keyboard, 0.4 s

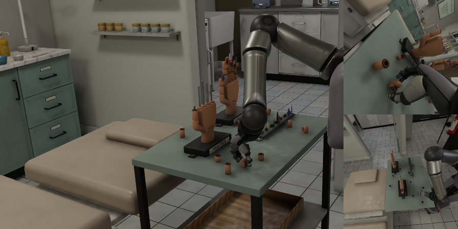R 174 585 1267, 22 97 12, -47 0 88, 35, tips 12 16 105, 20 63 106, 6 63 106, -9 34 55. Base. Camera 1468, -3 31 95, 100 8 0

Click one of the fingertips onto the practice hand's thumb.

> a1 f2 x10 thumb 0 4 0 index 0 -6 0 middle 0 -6 0
